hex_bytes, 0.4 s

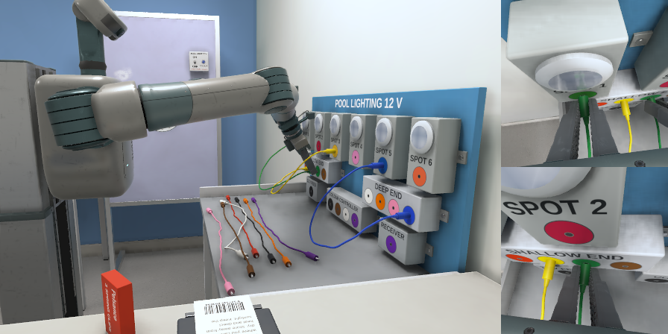R 234 242 1269, 47 83 31, 19 25 -95, 14. L 205 146 1406, 51 86 10, 20 0 -98, 14. Base. Camera 388, 0 18 98, 100 0 0

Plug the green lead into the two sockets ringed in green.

85E8048308057DA7E8FFF85780882C8027F080EFF87F47FE802
